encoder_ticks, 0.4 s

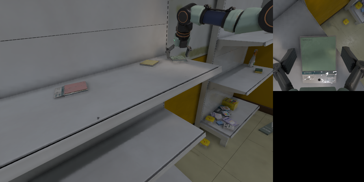R joints -5 32 68 -16 -80 39, 602 -14 1150, 35 -24 -90, -57 -82 0, 96. Torso joints 585. Base. Camera 103 632 1357, 73 -50 -47, -59 -80 -6
1995,2408,2824,1866,1135,2497,96,585,0,0,2048

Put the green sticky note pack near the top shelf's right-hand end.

1995,2408,2824,1866,1135,2497,71,585,0,0,2048
